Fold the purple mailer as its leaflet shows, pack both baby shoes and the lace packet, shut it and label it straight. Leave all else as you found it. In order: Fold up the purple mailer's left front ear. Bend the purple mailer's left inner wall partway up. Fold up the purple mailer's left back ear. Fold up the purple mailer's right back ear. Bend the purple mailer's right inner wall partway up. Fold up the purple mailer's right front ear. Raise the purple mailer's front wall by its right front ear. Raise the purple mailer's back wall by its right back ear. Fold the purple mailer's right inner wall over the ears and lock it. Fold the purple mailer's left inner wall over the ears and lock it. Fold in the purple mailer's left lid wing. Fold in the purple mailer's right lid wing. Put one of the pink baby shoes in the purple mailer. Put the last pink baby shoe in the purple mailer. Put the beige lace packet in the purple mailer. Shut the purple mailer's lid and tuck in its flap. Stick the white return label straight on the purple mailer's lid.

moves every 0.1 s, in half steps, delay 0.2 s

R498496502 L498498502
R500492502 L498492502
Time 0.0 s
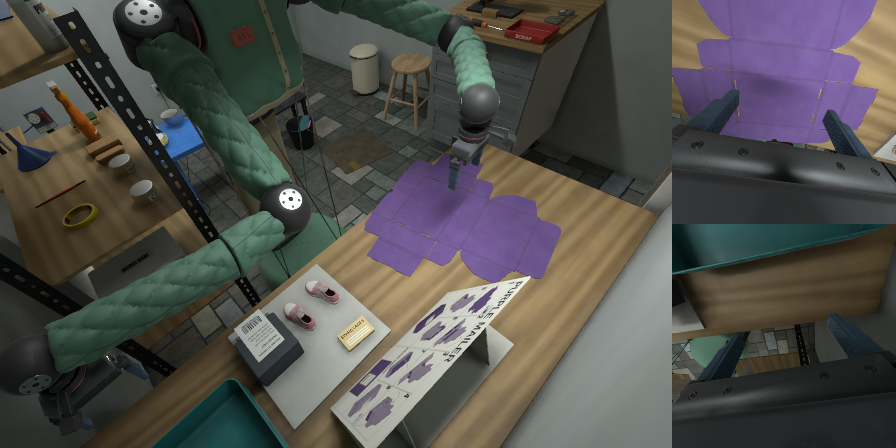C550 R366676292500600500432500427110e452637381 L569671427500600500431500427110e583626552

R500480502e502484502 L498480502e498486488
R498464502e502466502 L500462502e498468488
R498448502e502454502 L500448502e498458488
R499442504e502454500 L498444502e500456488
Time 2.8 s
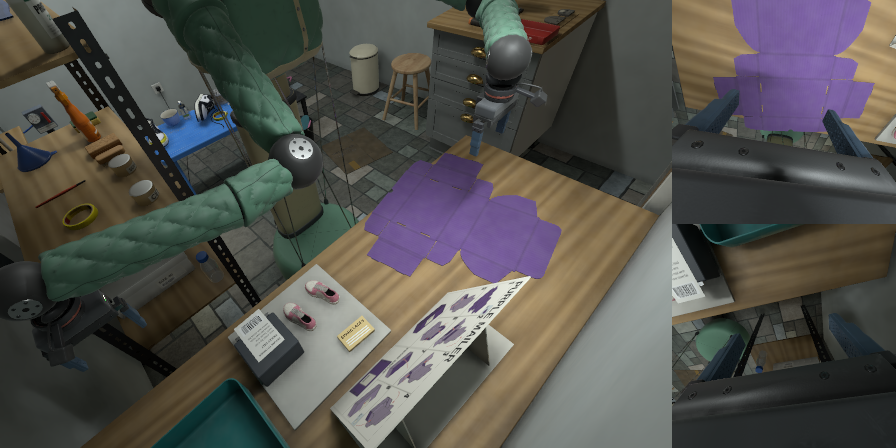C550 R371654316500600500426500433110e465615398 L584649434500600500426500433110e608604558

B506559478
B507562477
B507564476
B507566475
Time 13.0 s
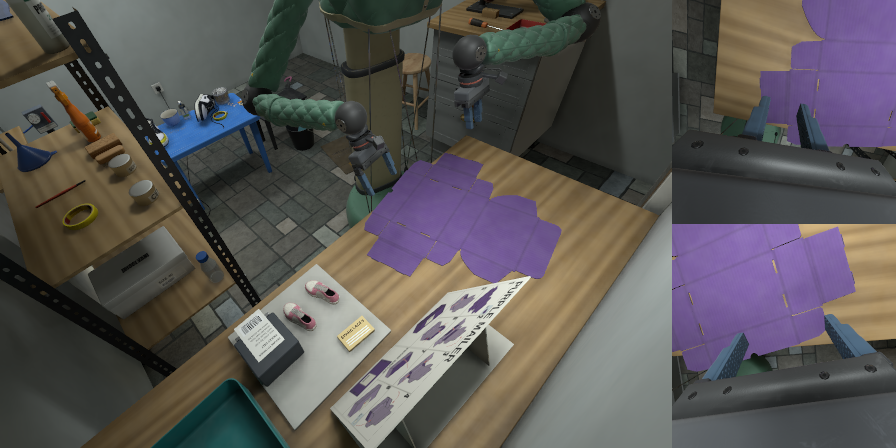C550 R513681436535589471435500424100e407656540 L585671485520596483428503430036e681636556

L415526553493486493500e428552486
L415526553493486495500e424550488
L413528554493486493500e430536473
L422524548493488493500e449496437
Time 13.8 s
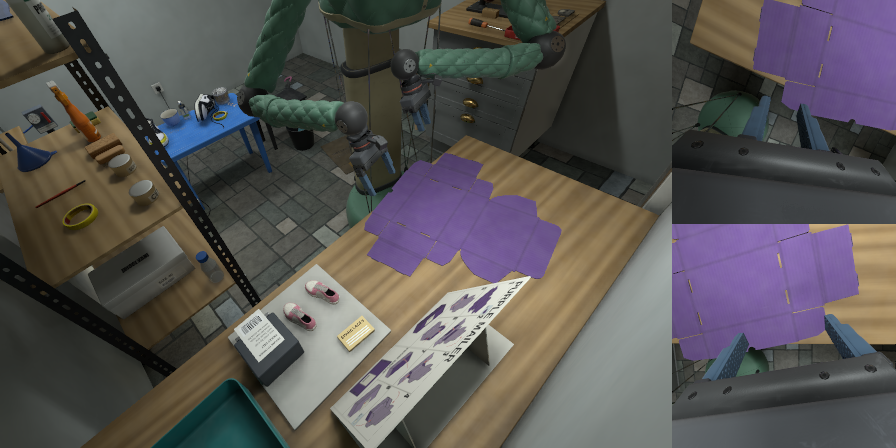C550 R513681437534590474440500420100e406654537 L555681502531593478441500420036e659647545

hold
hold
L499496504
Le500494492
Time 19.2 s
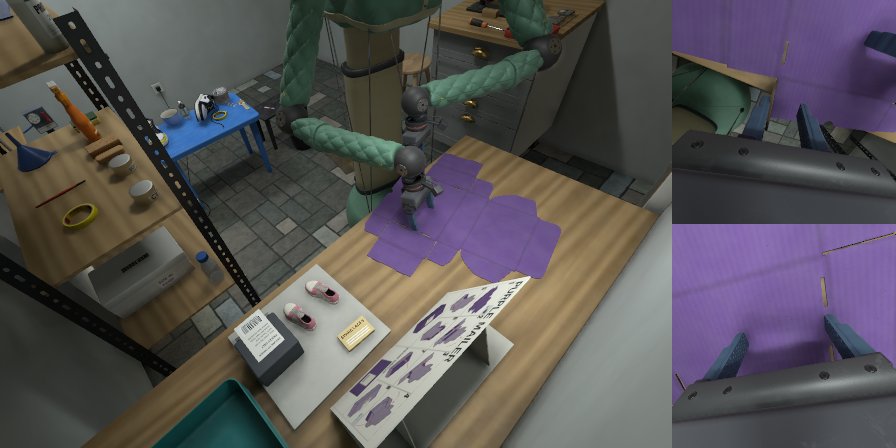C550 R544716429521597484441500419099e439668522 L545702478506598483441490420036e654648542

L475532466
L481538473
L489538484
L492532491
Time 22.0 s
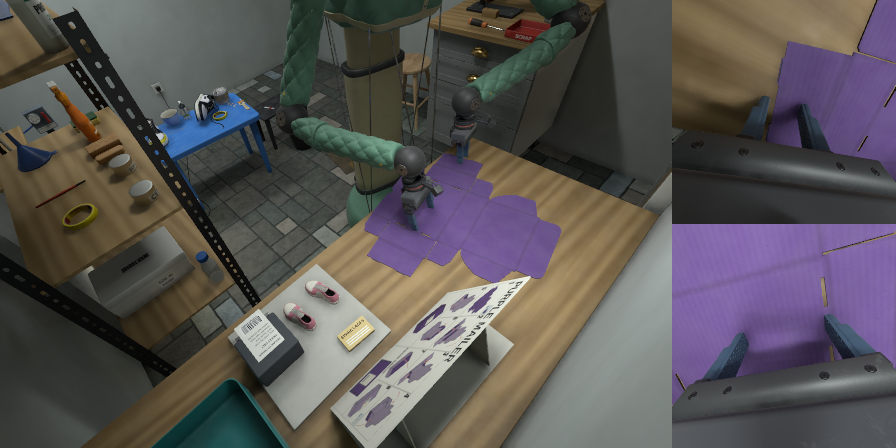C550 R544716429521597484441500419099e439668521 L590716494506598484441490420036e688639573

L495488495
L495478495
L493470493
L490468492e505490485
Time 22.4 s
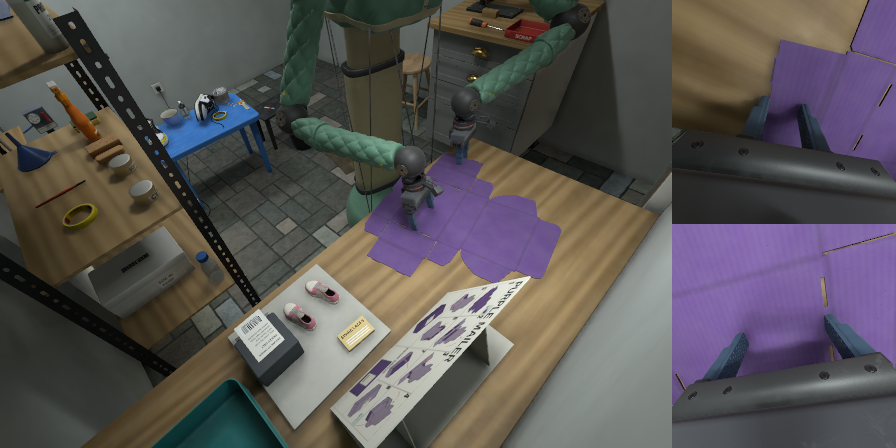C550 R544716429521597485441500419099e439668521 L589713493506599484441490420038e688639573

L487464486
L484460481
L479460474
L475466468
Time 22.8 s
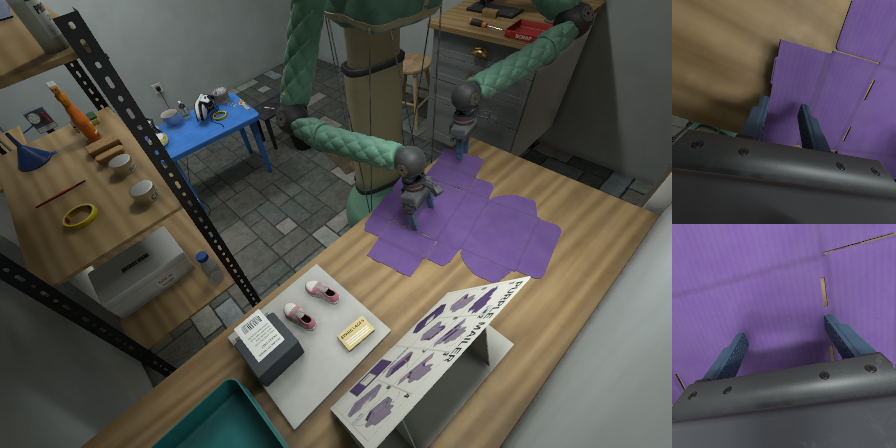C550 R544716429521597485441500419099e439668521 L588707492506599484441491420038e688637569

L468476459496500503507
L465494454e474506460
L467530457
L473568465
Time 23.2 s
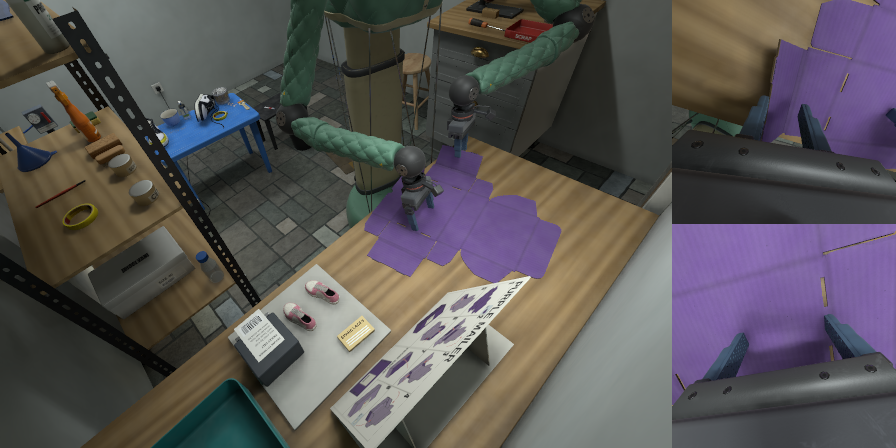C550 R544716429521597484441500419099e439668521 L583700486507599485441492420040e684637562

R498500498 L498500498500500500510e500500498
L505484505500500500505e509494502
hold
hold
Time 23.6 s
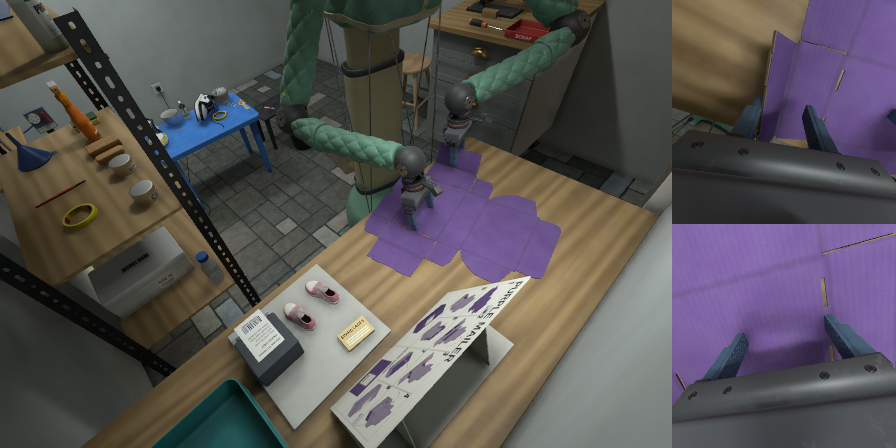C550 R544715427521597485441500419099e439668521 L582700482508599488440495420051e683637558

hold
hold
hold
L500500500500500500500
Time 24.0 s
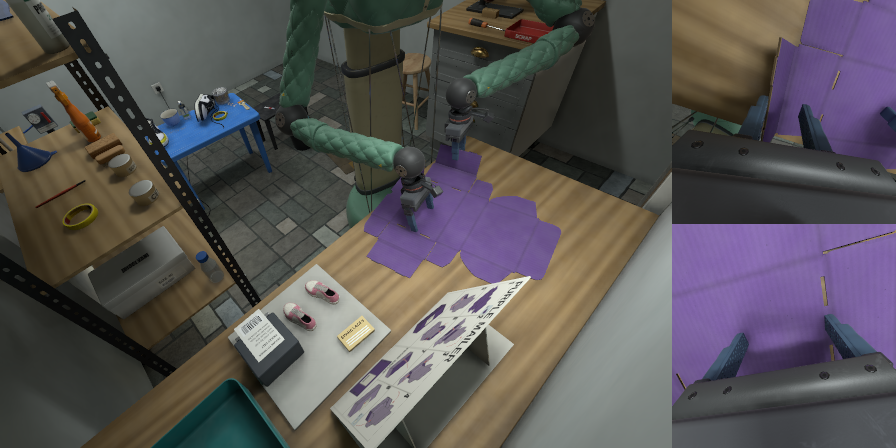C550 R543715428521597484441500419100e438668522 L582700483507599487441494420041e683637559

R502506502 L500500500500500500496
R500516502500498500500
R500526502 L500498502500500500496
L500500502500500500496
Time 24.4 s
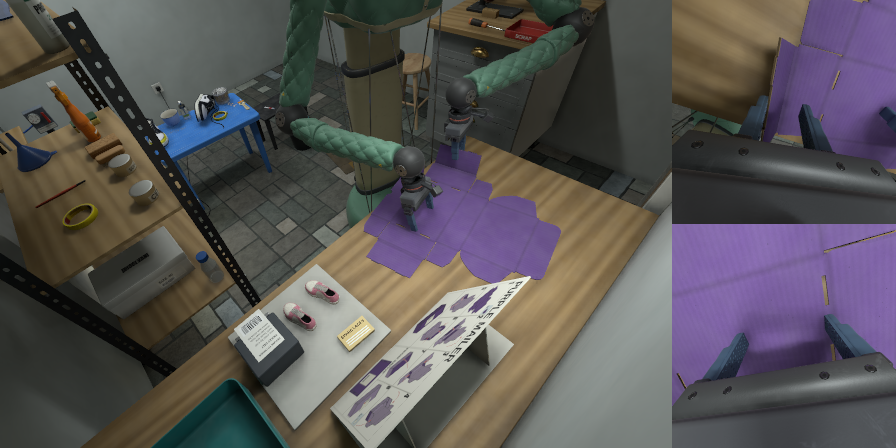C550 R543716428521596484441500419100e438668522 L582700483507599487441494420038e683637558

R501528504
L502500498500500500496
L500498498500500500496
L500498500500500500496
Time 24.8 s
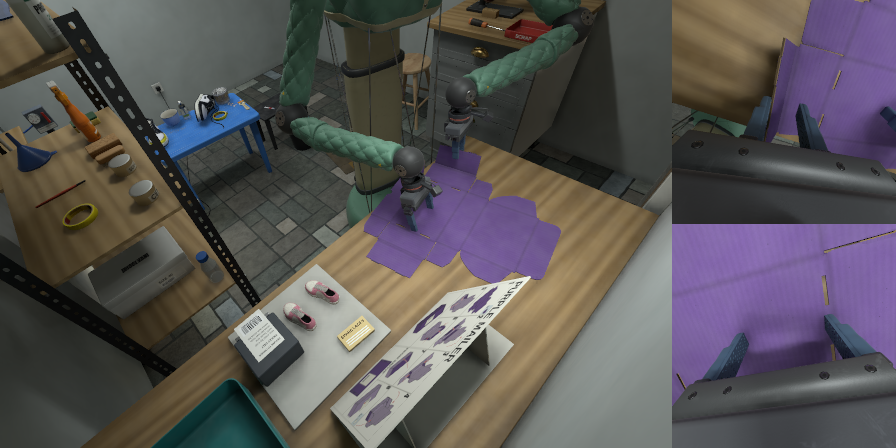C550 R543716428521596484441500419100e438668522 L582700483508599487441494420030e682637558

L500498500500500500496
L500498500500500500496
L498498500500500500496
L498498500500500500496
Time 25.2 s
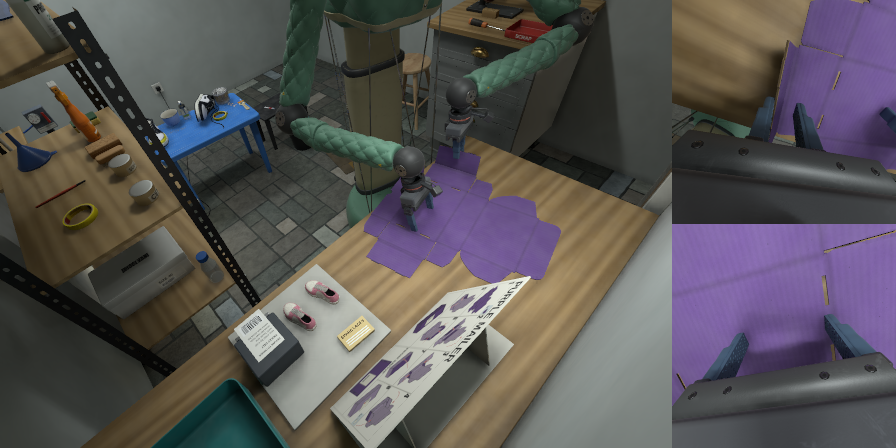C550 R543716428521596484441500419100e438668521 L582700483508599488441495420024e682637558

L500498502500500500496
L500498502500500500496
L500500500498500500496
L498498500498500500496
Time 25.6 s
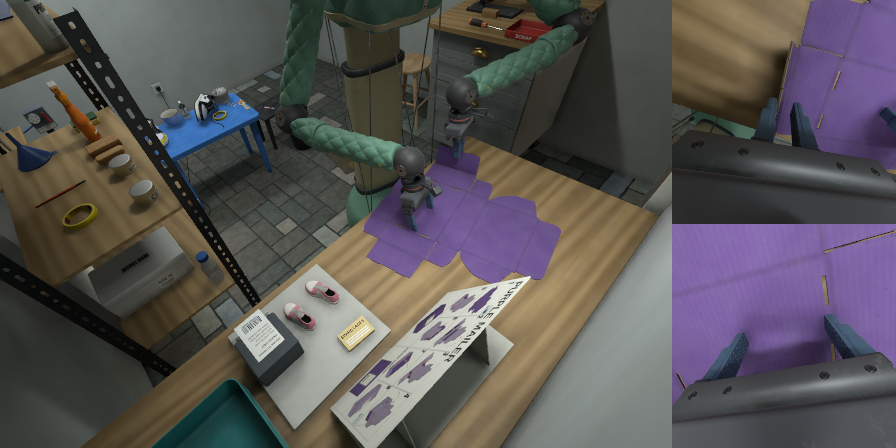C550 R543716428521596484441500419100e438668521 L582700483508599488441495420016e682637558

L498498500500500500495
L498498500500500500497
L500500500500500500497
hold
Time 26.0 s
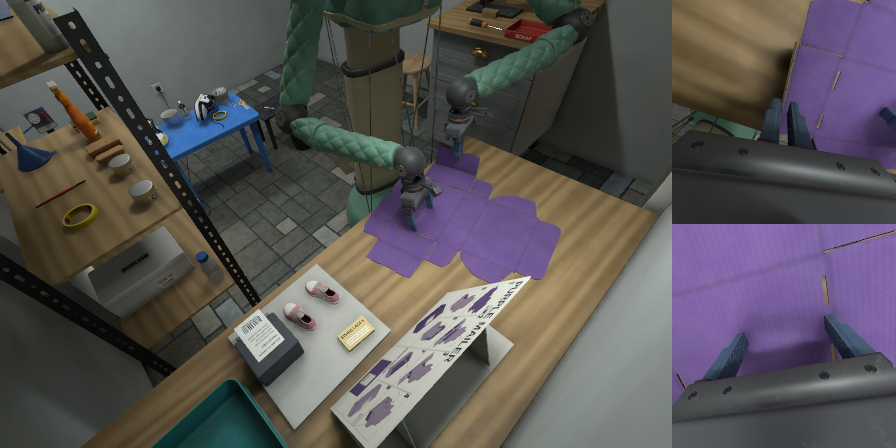C550 R543716428521596484441500419100e438668521 L582700483508599487441494420010e682637558

L500498500500502500497
L498494500
L497482496500500500500
L495470493
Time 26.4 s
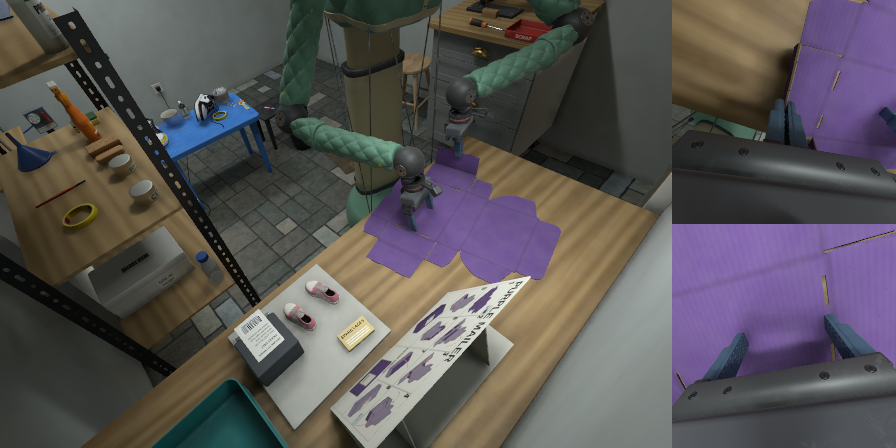C550 R543716428521596484441500419100e439668521 L582700483508599487440494420002e682637558

L489462488
L486460482500502500505
L484462479e492488469
L484470479e490488471
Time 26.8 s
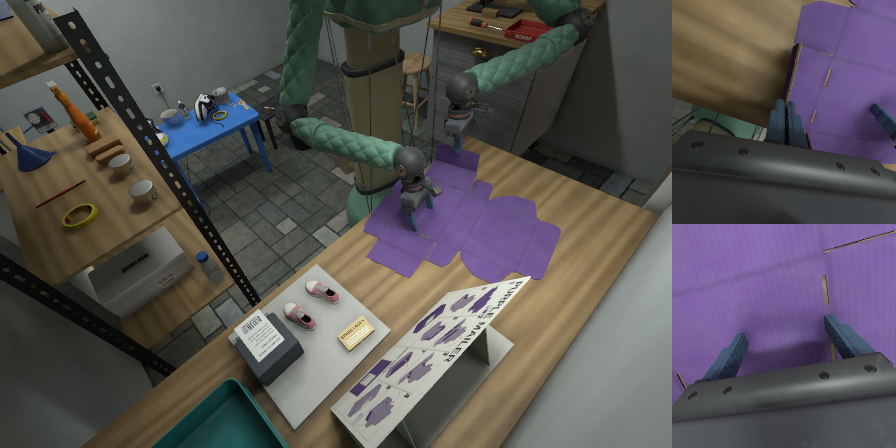C550 R543716428521596484441500419100e438668521 L580693481508599488441495420002e681636555

L489484488
hold
hold
hold
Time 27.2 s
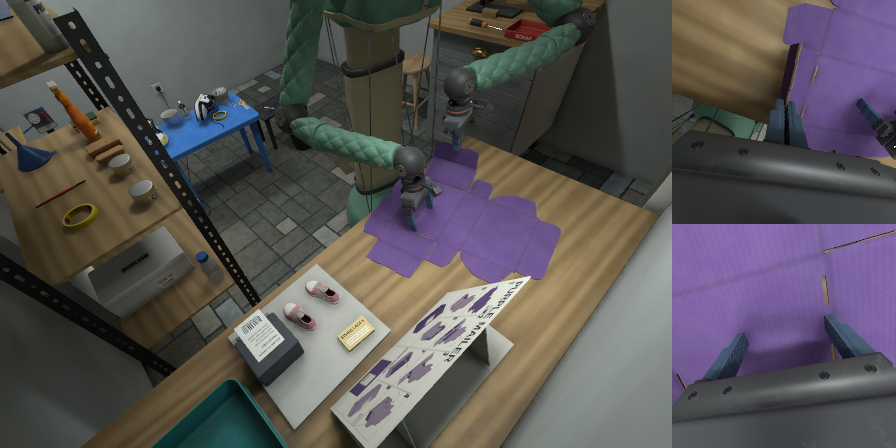C550 R543716428521596484441500419100e439668521 L578689478508599488440495420003e680635551

hold
L498498500498500500533
hold
hold
hold
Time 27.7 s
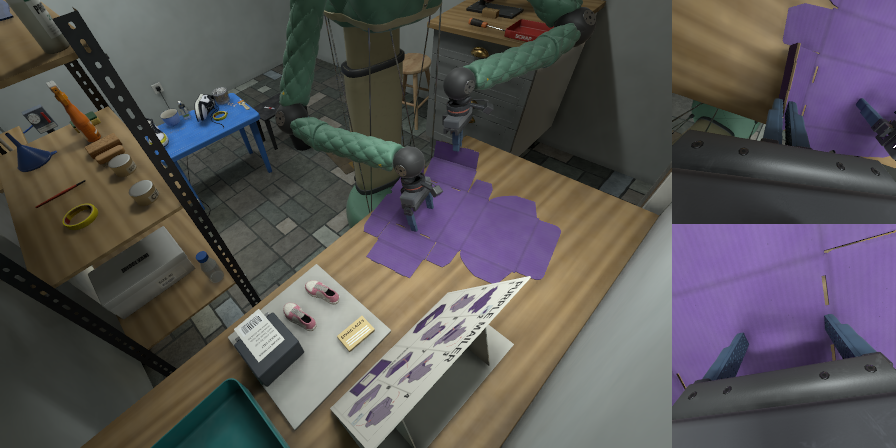C550 R543716428521596484441500419100e439668521 L578689478508599487441495420028e680635551

L509498494498500502500
L538494474495498505500
L563494457493498505500
L576500449494498503500e538472515
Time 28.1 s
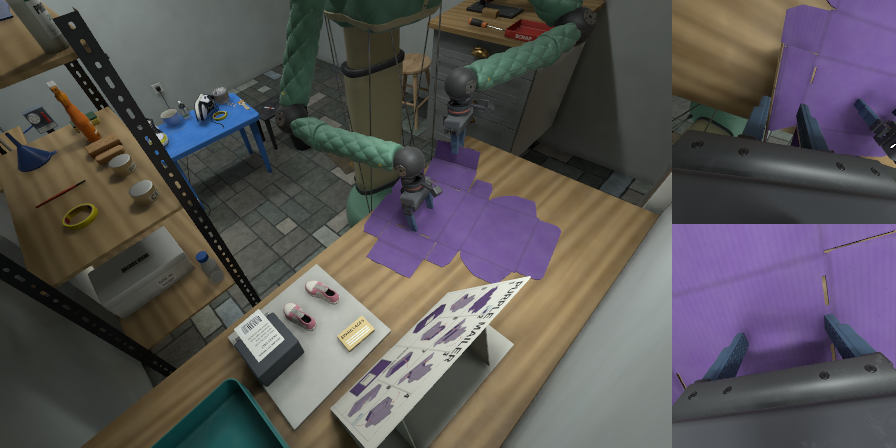C550 R543716428521596484441500419100e439668521 L581689476506599486441492420036e682634553

L574512451496500501500e532474508
L568520452498500500500e524480508
L558534462e512492508
L532558477e498508509
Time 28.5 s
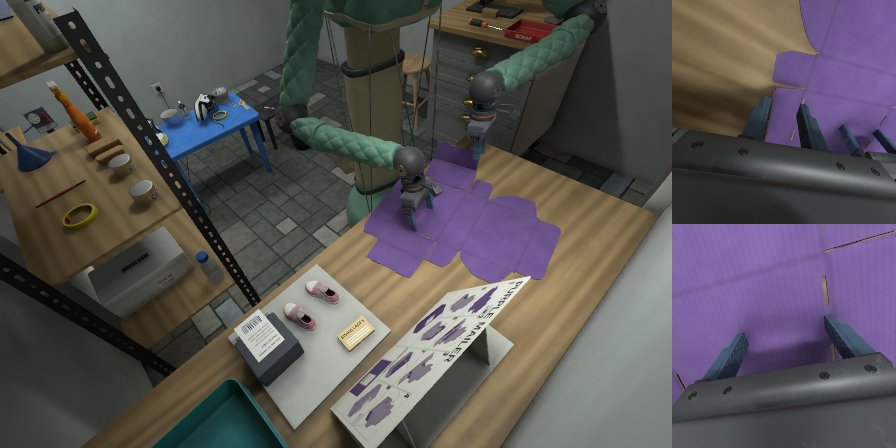C550 R543716428521597484441500419100e438668521 L596691465505598483442489419036e689629555

L509580496e483524509
L497590505e478532510
L495582507e477530509
L495564505e481524506
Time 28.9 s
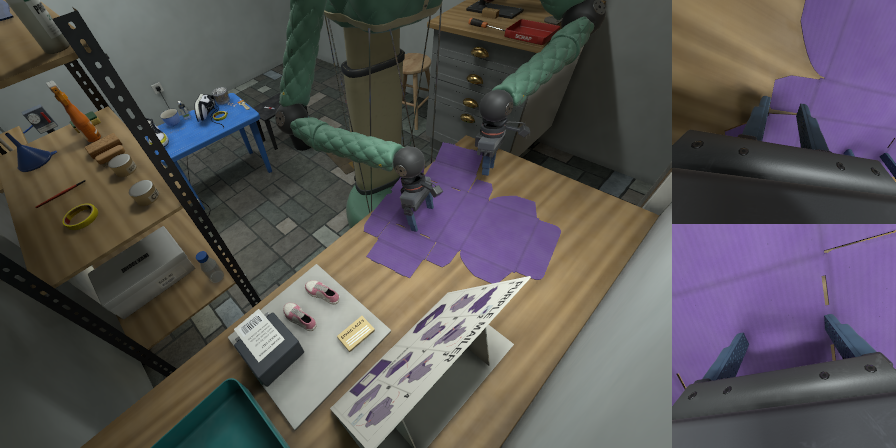C550 R543716428521597484441500419100e438668521 L600706462505598483442489419036e687632558

L498540500e486514501
L497518496
L495504493
L489502488
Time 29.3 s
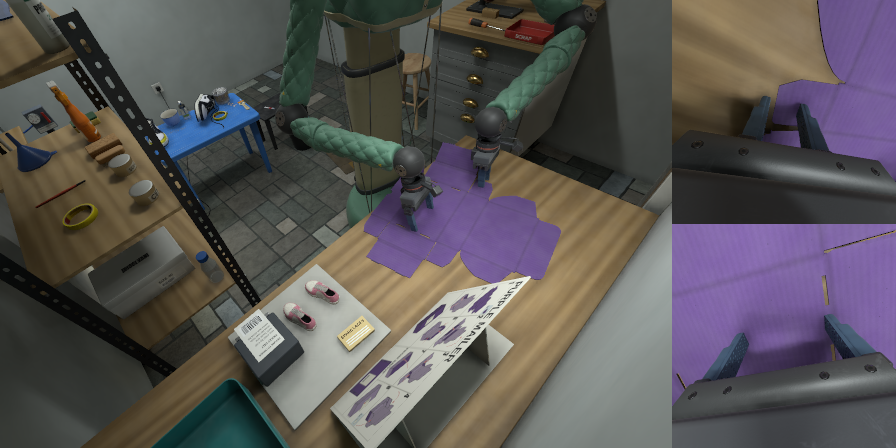C550 R543716428521596484441500419100e438668521 L600716462505598483442489419037e684636559

L487502484
L489500486
L494496491
L495486493
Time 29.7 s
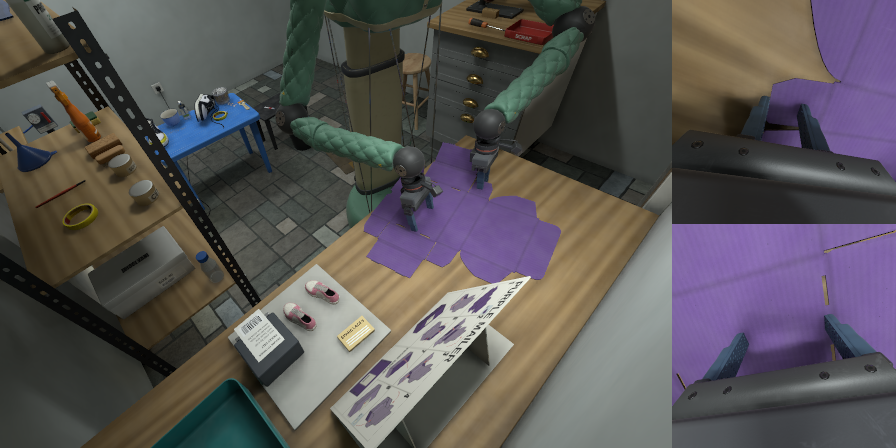C550 R543716428521596484441500419100e439668521 L599716461506599484442491419038e682636556

L492476491
L490466490
L488464488
L484458483e500488482
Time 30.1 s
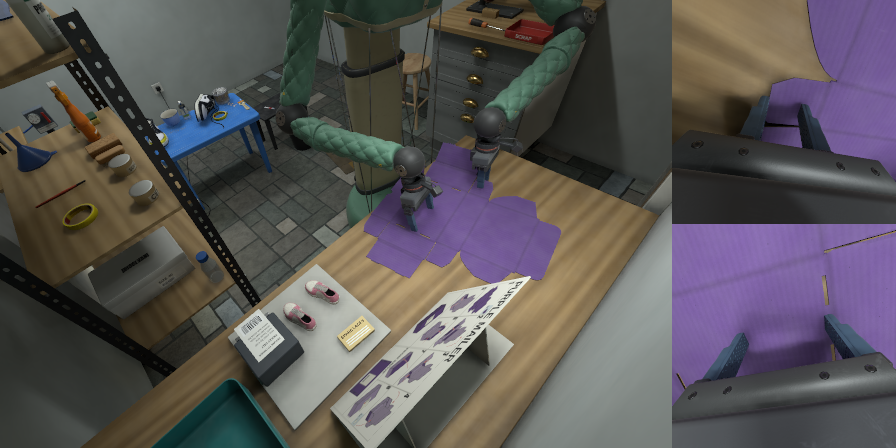C550 R543716428521597484441500419100e439668521 L599713460506599484442491419039e682635556

L479458478e497488476
L474460470e490490471
L470466463
L465480456
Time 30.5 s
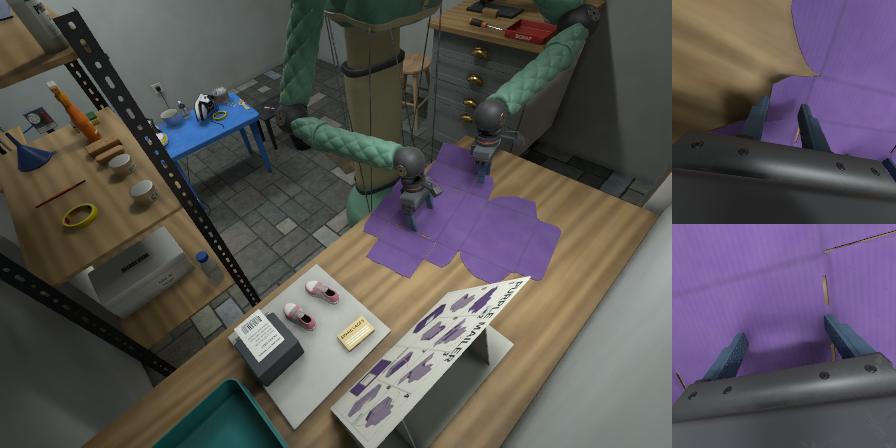C550 R543716428521596484441500419100e439668521 L596704457506599485441491419039e682632551

L460494451
L457514445494500503507
L456532443
L459552447e450520465
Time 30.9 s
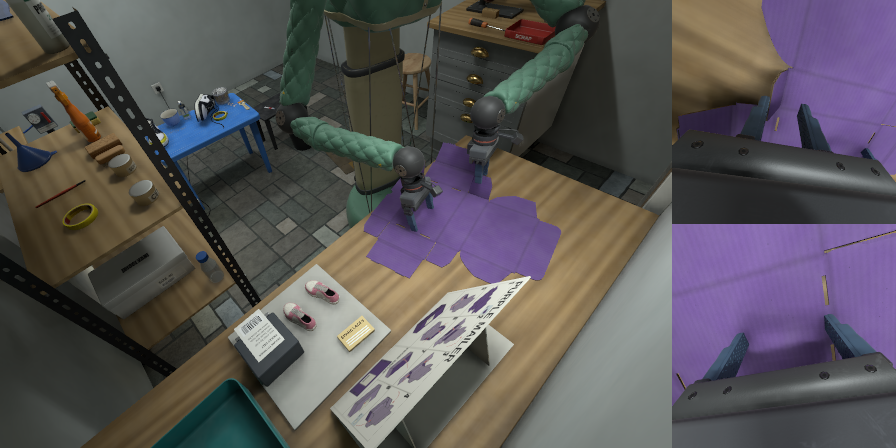C550 R543716428521596484441500419100e439668521 L589698448506599485441491419037e676632542

L467566457e452522473
L476576472e456526484
L487568484e464524493
L489534486
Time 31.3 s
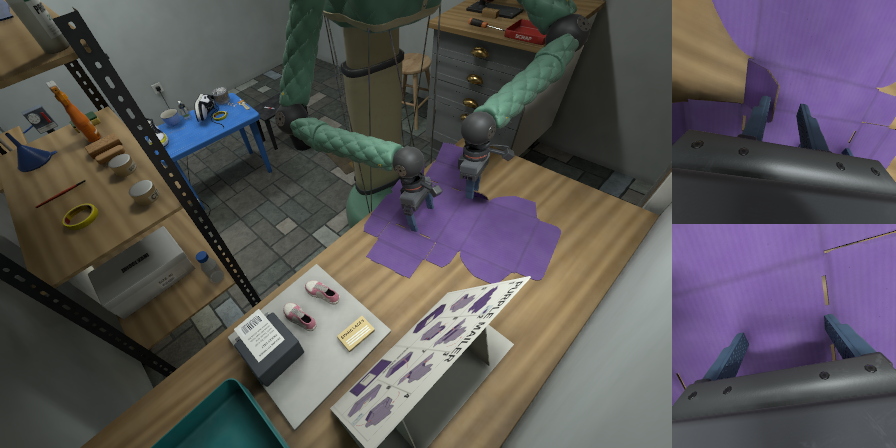C550 R543716428521596484441500419100e439668521 L582708437505599484442490419036e666635535

R501526504 L493526495
L496514501
L501492504500500500500
L506452511
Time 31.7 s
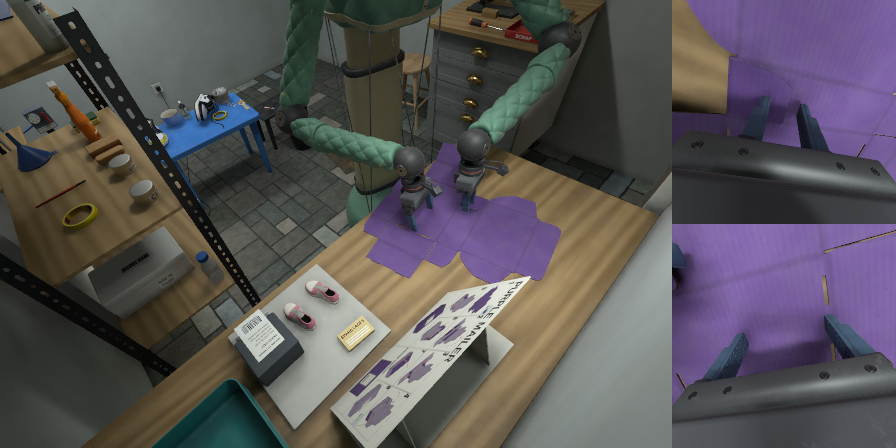C550 R543716428521596484441500419100e438668522 L580714435505598483442489420036e662637535

L514414520e537472503
L528406537e554466514
L534422546e554472524
L525454532
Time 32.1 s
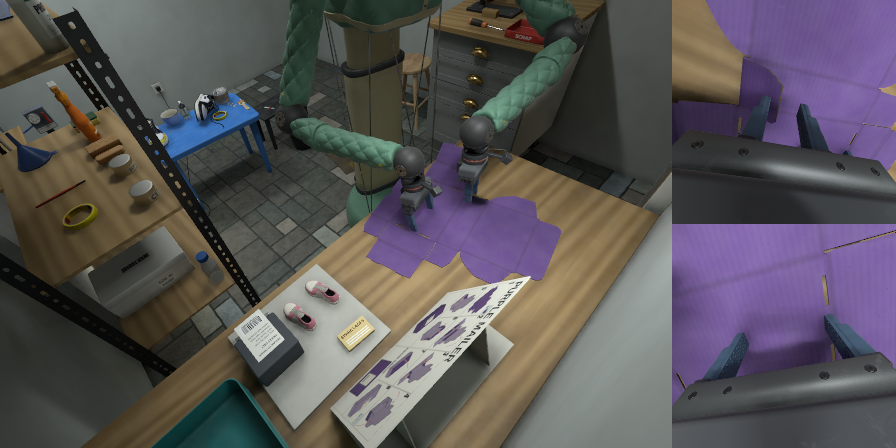C550 R543716428521596484441500419100e438668522 L583700439505598483442489420036e670633537

hold
hold
L498500500
hold
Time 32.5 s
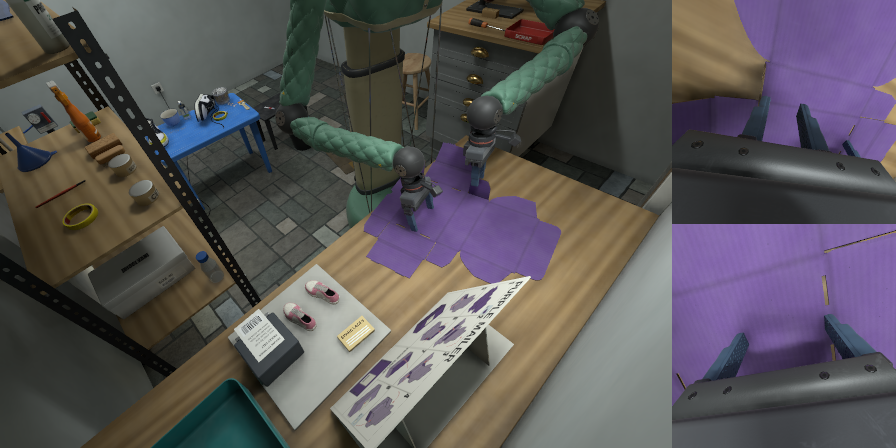C550 R543716428521596484441500419100e438668522 L586694443505598483442489420036e674631539

hold
hold
R501502504500498500496 L482500503500526498540
R502478498502498500500 L462502505497552496540
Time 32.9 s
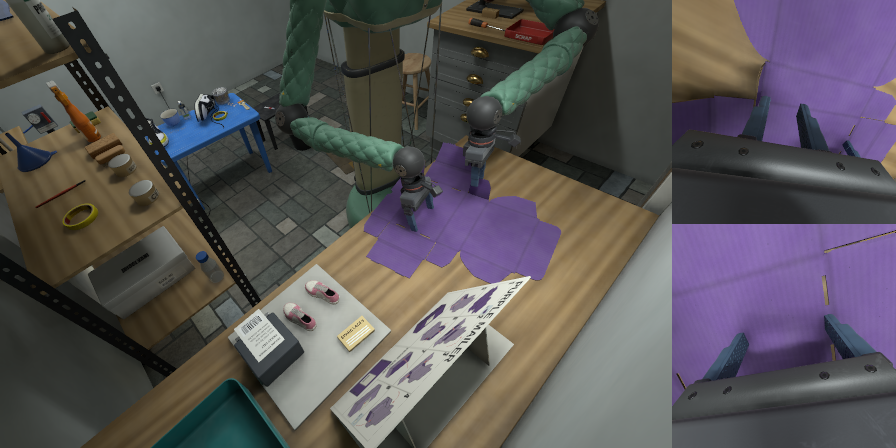C550 R543716428521596484441500419100e438668522 L586694443505598483442489420036e674631539

R501466463506498501500 L454500505497564494540e498476468
R500462429513498504496 L454498507497564494540e497470466
R503466410515498505500 L457500508497564494540e493472467
R506470407515500505496 L457502508497564494500e492474467
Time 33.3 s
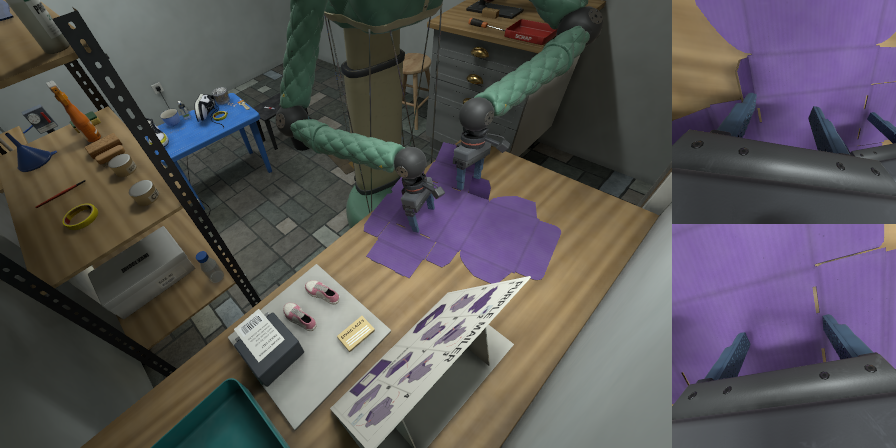C550 R543711420520597490442504419092e441666514 L577695444501598480414491450088e674626534

R506484407513500504500 L455502509499566494500
R507500411511500502496 L456500506499564496500
R509518409 L455500509499564496500
R512530416500500500496 L457502508497564494500e483472463
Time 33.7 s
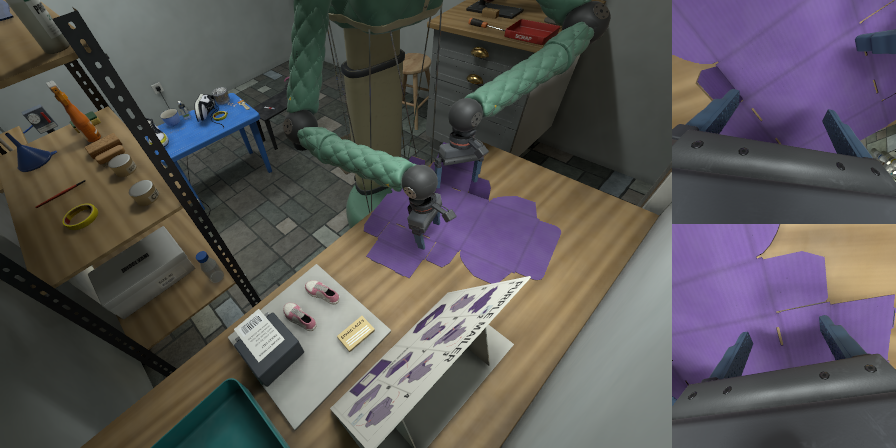C550 R544708400518598500442510419084e452662497 L568696445495598480400494496110e672621527

R508522449 L455502509497564494500e480470459
R503506483498500500496 L456504506497562496500e478474461
L459516508499554496500
R499496504498500500496 L466534503499542496500
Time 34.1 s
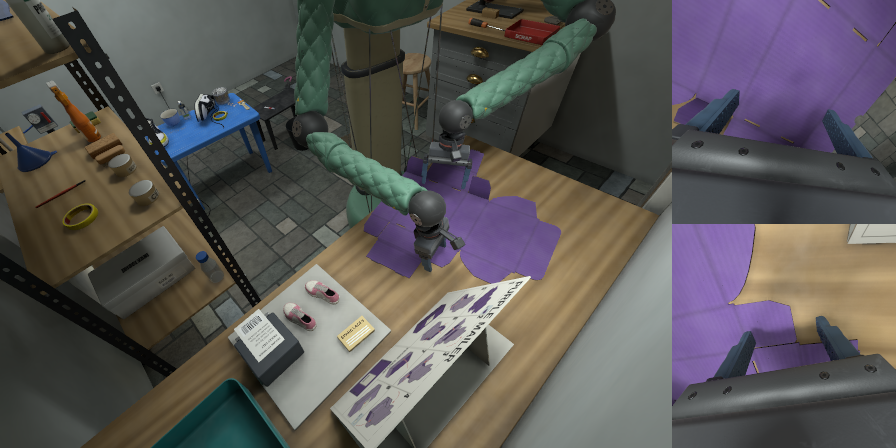C550 R546713388518598501442511419076e459659489 L557698446489598482411498546110e669615520

L477566496500524498500
R501500504500500500496 L488586490
L495572495e468532502
R502498502500500500496 L500546500
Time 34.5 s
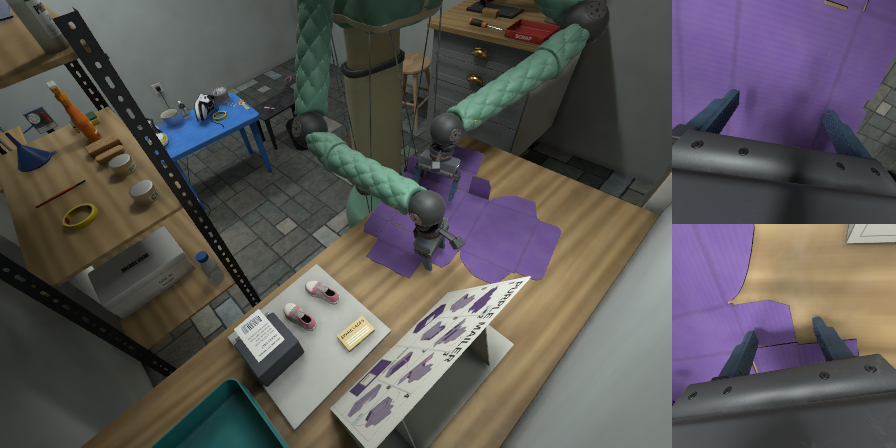C550 R545713388518598500442511419068e458659489 L553710445488598484419500559110e662619517

L500528502498500500500
R501496504500500500496 L501526504
L501524504
R500500500500500500496
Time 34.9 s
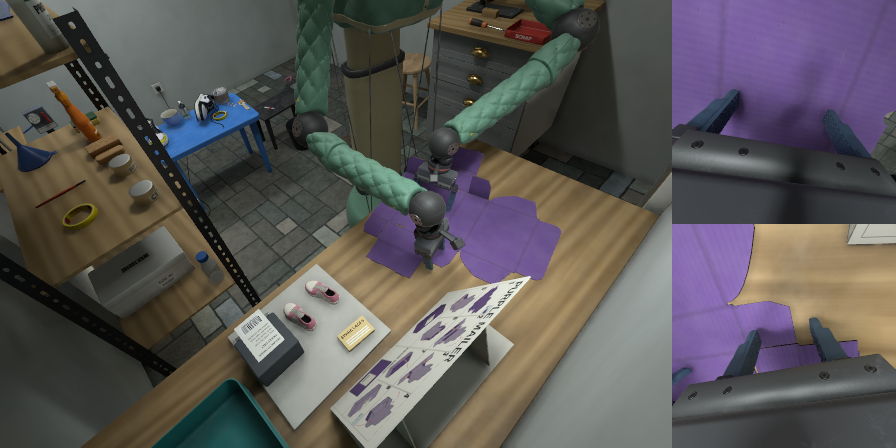C550 R546713388518598500442511419060e459659489 L553716444488598483419500559109e660621518

hold
R502498500500500500496
hold
R500496502500500500496
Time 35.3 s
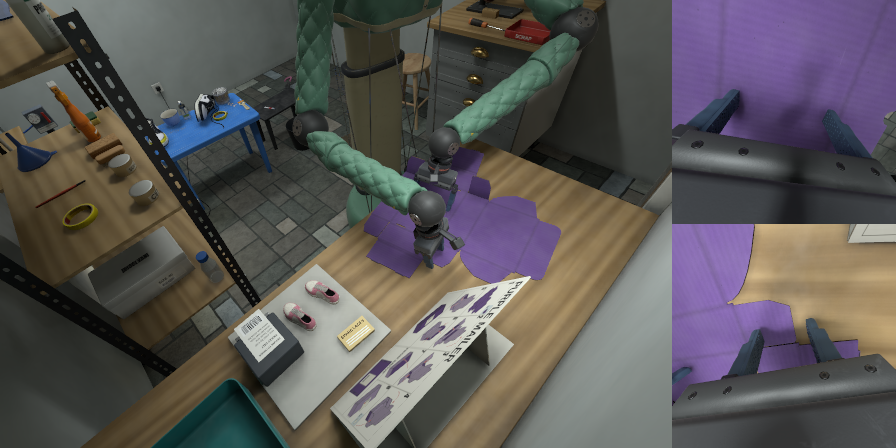C550 R546713388518598500442511419052e459659489 L553716444488598483419500559109e660621518

R500496502
R502496502500500500496
hold
R500496502498500500496
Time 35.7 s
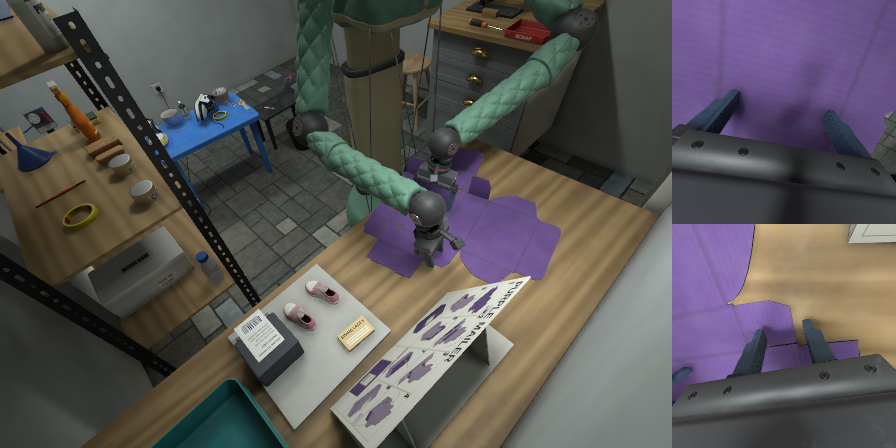C550 R546713388518598500442511419044e459659489 L553716444488598483419500559109e660621518

hold
R500496502500500500496
R502496500
R502494498
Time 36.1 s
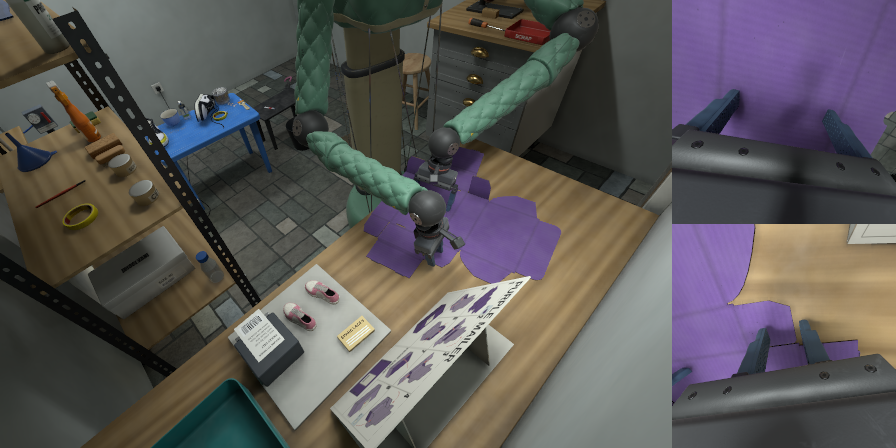C550 R546713388518598500442511419036e459659489 L553716444488598483419500559109e660621518

R500502498500500502500
R500516500
R503522504
R503512506
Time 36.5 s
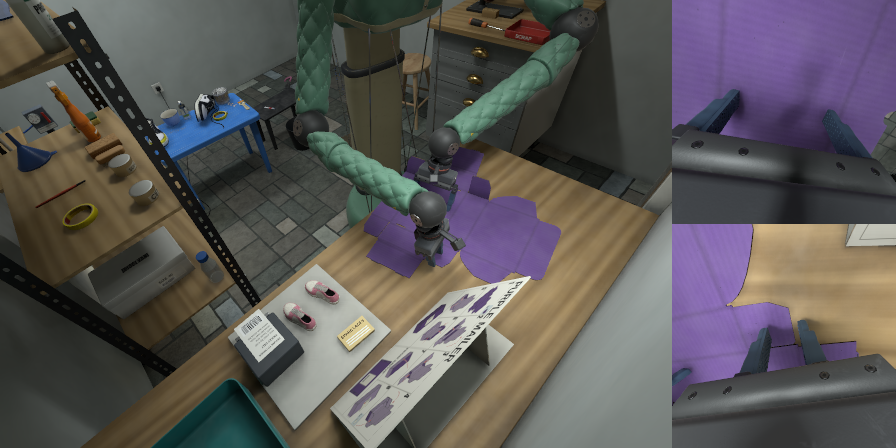C550 R546714388517599500442511419036e460659489 L553716444488598483419500559109e660621518

R506502509
R511502514
R512500518
R509498515
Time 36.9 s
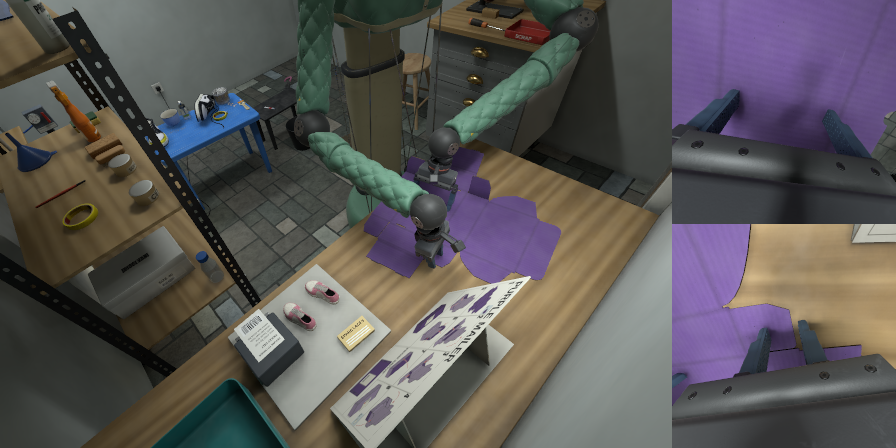C550 R547716389517599500442510419037e460659489 L553716444488598483419500559109e660621518

R506492509
R506484509
R506474511
R509468513
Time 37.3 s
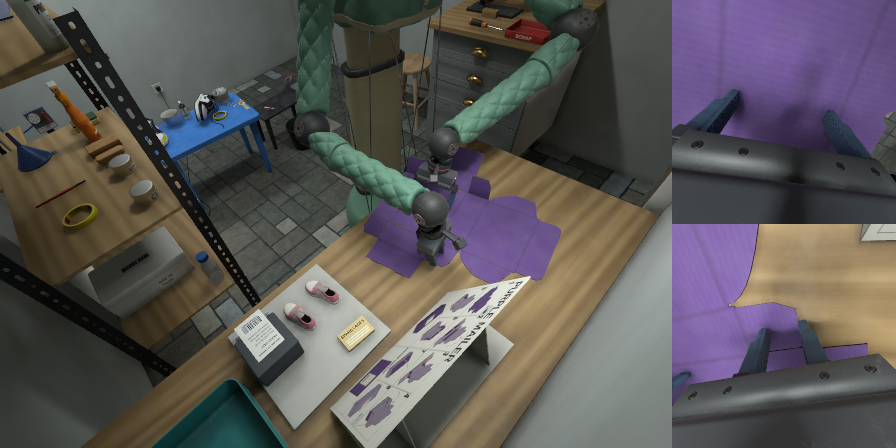C550 R547715389517599499442509419038e460659490 L553716444488598484419500559109e660621518

R511464516
R514462522
R519462527
R523464534
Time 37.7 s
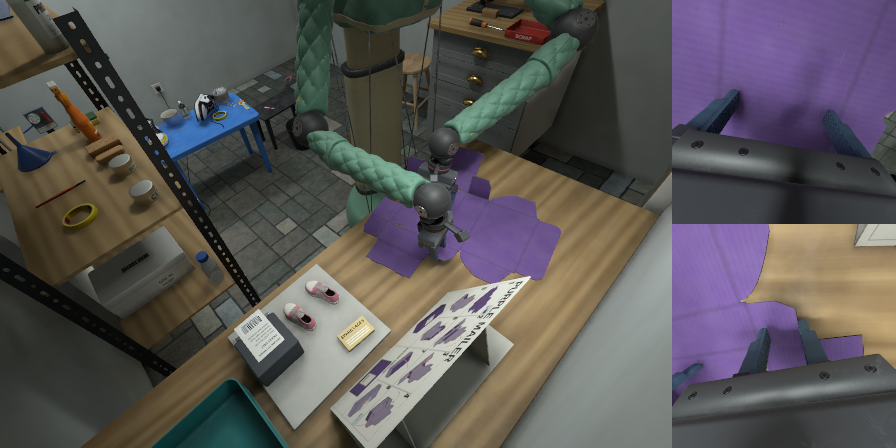C550 R549706392516599499442509419038e459659489 L553716444488598483419500559109e660621518

R528472541
R534484548
R537500554
R543518563
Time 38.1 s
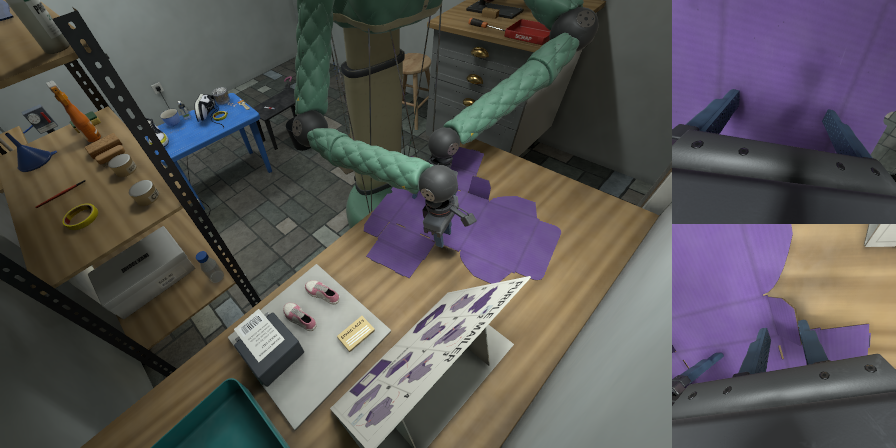C550 R553699397516599499442508419038e459660491 L553716444488598483419500559109e660621518

R545536563
R542554561
R534570550
R523582536
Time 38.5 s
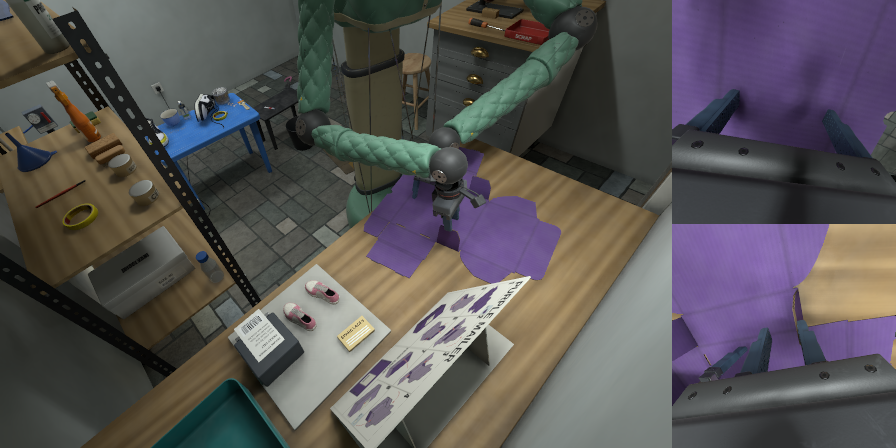C550 R562698409516599498441508419032e462663495 L553716444487598483419500559109e659621518

R514574518e518520529
R511536514e514512520
R505520513
R500508508
